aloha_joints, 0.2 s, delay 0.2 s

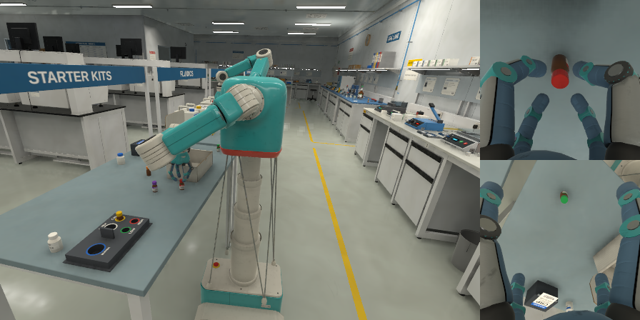R joints 45 132 -57 137 113 -64 -54, 229 -467 272, 0 1 -100, 26 96 1, 126, tips 0 -73 123, 72 0 123, 0 72 123, -72 0 123. L joints 53 36 -73 119 60 -91 129, 309 119 61, -1 1 -100, -77 -64 0, 39, tips 0 26 122, 27 0 122, 0 -26 123, -26 0 123. Torso joints 558. Base. Camera -31 1073 538, 7 -93 -36, -99 -10 4
[0.917, 0.635, -1.277, 2.076, 1.046, -1.595, 2.256, 0.31, 0.000, 0.026, 0.122, 0.027, 0.000, 0.122, 0.000, -0.026, 0.123, -0.026, 0.000, 0.123, 0.793, 2.297, -1.001, 2.393, 1.965, -1.115, -0.949, 1.00, 0.000, -0.073, 0.123, 0.072, 0.000, 0.123, 0.000, 0.072, 0.123, -0.072, 0.000, 0.123, 0.558, 0.000, 0.000, 0.000]

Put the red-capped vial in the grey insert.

[0.908, 0.632, -1.312, 2.049, 1.019, -1.555, 2.249, 0.31, 0.000, 0.026, 0.123, 0.026, 0.000, 0.123, 0.000, -0.027, 0.123, -0.027, 0.000, 0.124, 0.792, 2.296, -1.002, 2.393, 1.963, -1.113, -0.948, 1.00, 0.000, -0.073, 0.123, 0.072, 0.000, 0.123, 0.000, 0.072, 0.123, -0.072, 0.000, 0.123, 0.558, 0.000, 0.000, 0.000]
